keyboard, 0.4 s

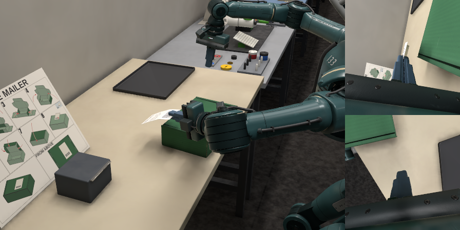R 133 567 1507, -11 99 4, -88 -12 46, 0. L 0 619 1189, -67 17 72, 17 98 -8, 0. Base. Camera 752, 0 46 89, 100 1 0

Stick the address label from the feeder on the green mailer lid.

L> d86 r1 w66 e2
